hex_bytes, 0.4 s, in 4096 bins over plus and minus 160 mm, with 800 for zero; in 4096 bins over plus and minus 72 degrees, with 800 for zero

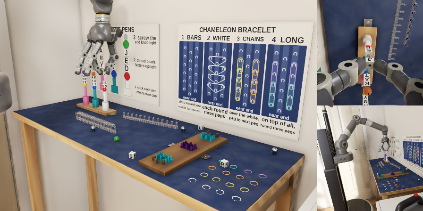R -217 156 1126, -3 100 -4, -67 -5 -74, 9, tips 0 -18 176, 30 95 176, 0 15 178, -30 95 177. Base. Camera 336, 0 26 97, 100 0 0

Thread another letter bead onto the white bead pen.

8067F38FF800800800FFF800800800800800800800800800800800800800800800
